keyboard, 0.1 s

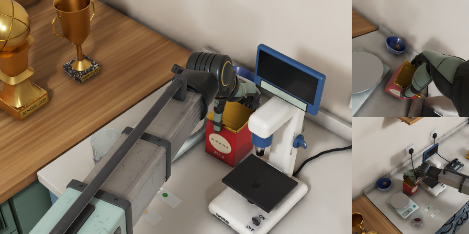R 118 888 945, 0 100 0, 63 0 77, 79, tips 15 -1 124, 21 95 125, 4 92 125, -13 92 121. Camera 996, 0 69 73, 100 0 0

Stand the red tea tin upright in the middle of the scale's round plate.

> x6 thumb 0 9 1 index 0 -5 1 ring 0 -2 1
